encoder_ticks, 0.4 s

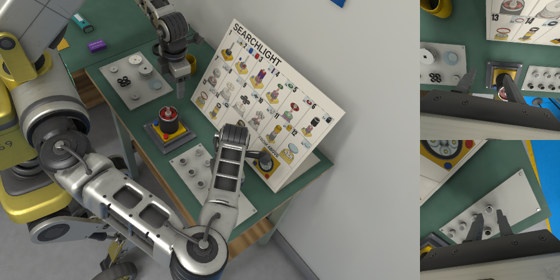R joints 94 70 -105 118 -94 79 -115, 373 -293 48, 0 0 -100, -28 -96 0, 30. L joints 102 19 -99 105 -80 82 -98, 380 18 122, 0 -1 -100, -3 -100 1, 61. Torso joints 355. Base. Camera 89 -610 860, 32 46 -83, 87 -49 6
3117,2840,852,3395,974,2948,742,30,3210,2267,921,3242,1139,2981,937,61,355,0,0,2048

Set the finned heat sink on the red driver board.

3118,2840,852,3396,975,2948,742,30,3209,2452,865,3369,1090,2952,1065,61,354,0,0,2048
